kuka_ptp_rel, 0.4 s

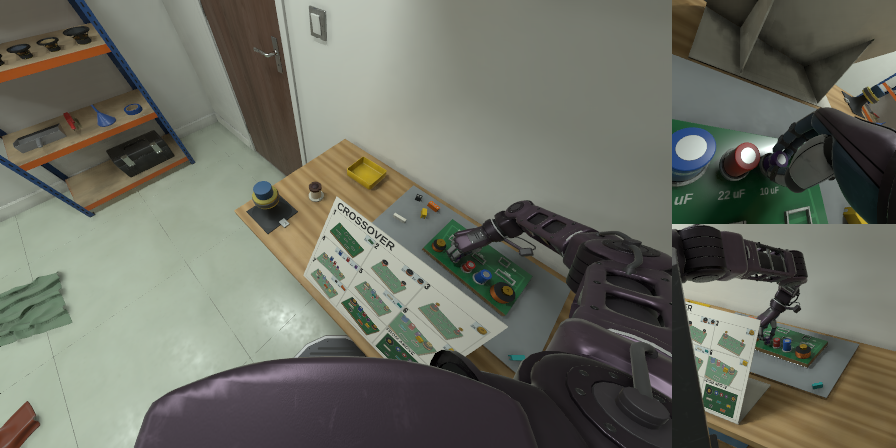R joints 56 56 -93 48 134 -72 -127, 409 -376 56, 0 0 -100, -16 99 0, 12, tips 13 26 104, 19 51 105, 6 50 105, -9 36 47, -19 35 43. Torso joints 787. Base. Camera 120 -3 694, 54 0 -84, 0 -100 0

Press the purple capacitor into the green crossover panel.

PTP_REL {A1 -0.96, A2 -1.58, A3 0.46, A4 -3.07, A5 0.38, A6 -0.66, A7 -1.51}
GRIP(0.0)
SET_thumb({thumb_x 0.5, thumb_y 3.0, thumb_z -2.5})
SET_index({index_x 0.0, index_y -2.0, index_z -0.9})
SET_middle({middle_x -0.2, middle_y -2.4, middle_z -0.9})
SET_little({little_x 0.7, little_y 0.0, little_z -1.3})
